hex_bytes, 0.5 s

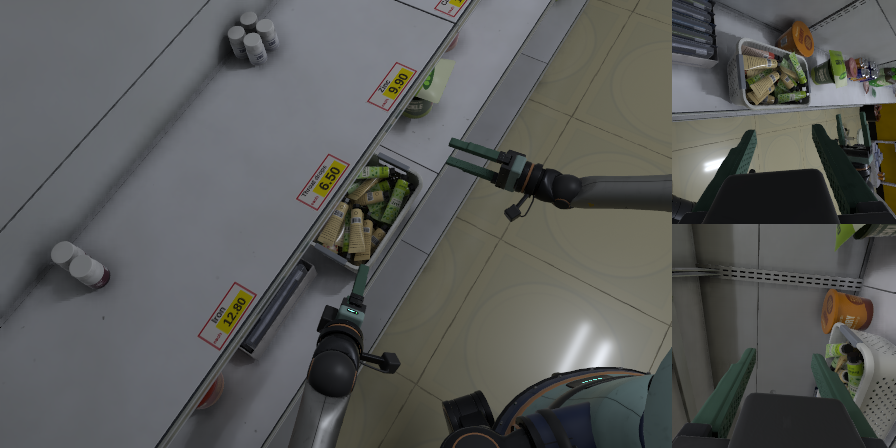R 127 1007 599, -90 0 45, 0 100 -1, 60. L -72 936 298, 11 64 76, 39 -73 56, 60. Camera 1237, -10 91 41, 99 11 0

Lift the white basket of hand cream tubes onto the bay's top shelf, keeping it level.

8019E180080080080040078F69793B800800800400
